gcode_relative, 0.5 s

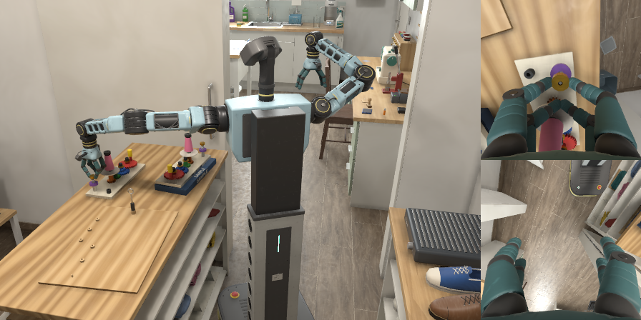R 393 -329 397, 0 0 -100, 0 100 0, 112, tips 19 -66 131, 19 66 131, -19 66 131, -19 -66 131. L 283 719 95, 0 -1 -100, 60 80 -1, 18, tips 19 16 130, 19 -18 131, -19 -6 127, -19 6 127. Base. Camera -1524 479 979, 88 -21 -43, -23 -97 -1

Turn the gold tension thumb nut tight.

T1 G91 G1 X-0.2 Y-0.5 Z-0.1
T2 G91 G1 X-18.4 Y-3.4 Z0.1 A-0.2 B-0.1 C-62.1 S3.7
